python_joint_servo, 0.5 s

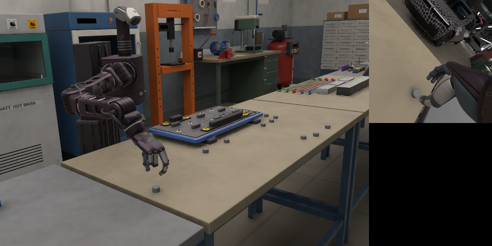R joints 124 105 -119 76 86 -55 -8, 344 -638 71, 0 0 -100, 94 -35 0, 39, tips 13 13 104, 20 65 106, 5 65 105, -8 34 55, -18 33 50. Torso joints 628. Base. Camera 611 -1561 468, -18 95 -26, 98 18 -3
arm.servo_j([2.156, 1.833, -2.070, 1.321, 1.494, -0.961, -0.144])
arm.gripper.move(0.039)
arm.move_thumb(0.013, 0.013, 0.104)
arm.move_index(0.020, 0.065, 0.106)
arm.move_middle(0.005, 0.065, 0.105)
arm.move_ring(-0.008, 0.034, 0.055)
arm.move_little(-0.018, 0.033, 0.050)
torso.move(0.628)
base.move(0.000, 0.000, 0.000)

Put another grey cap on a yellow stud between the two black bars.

arm.servo_j([2.178, 1.813, -2.294, 1.267, 1.579, -0.768, -0.180])
arm.gripper.move(0.034)
arm.move_thumb(0.013, 0.016, 0.104)
arm.move_index(0.020, 0.063, 0.105)
arm.move_middle(0.005, 0.063, 0.105)
